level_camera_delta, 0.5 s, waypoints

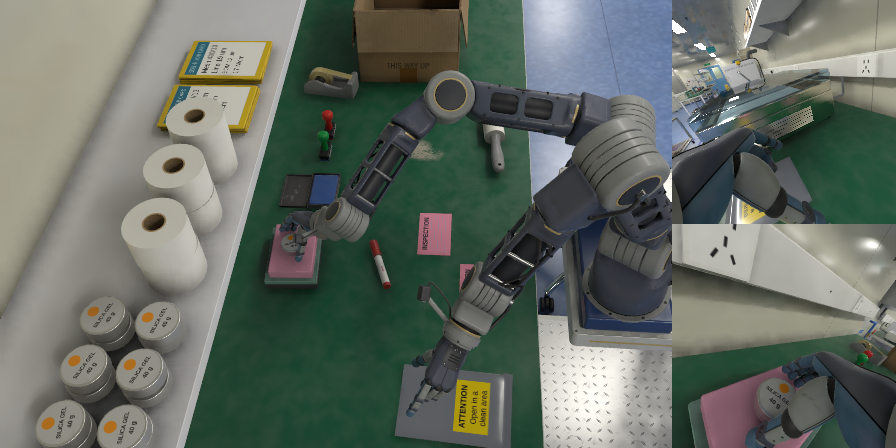R -234 1293 1055, -46 88 -11, -38 -9 92, 77, tips 12 -4 105, 18 84 105, 3 86 106, -11 81 102. L 16 1167 612, -56 83 1, 16 10 98, 61, tips 13 10 103, 13 -89 104, 5 -37 63, -9 -33 56. Camera 1370, -8 76 65, 99 10 0

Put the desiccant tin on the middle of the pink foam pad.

R500492501500500500499t500499500i500499500m500498500r500502500 L500500500500500500499t500500500i501500500m500500500r500500500
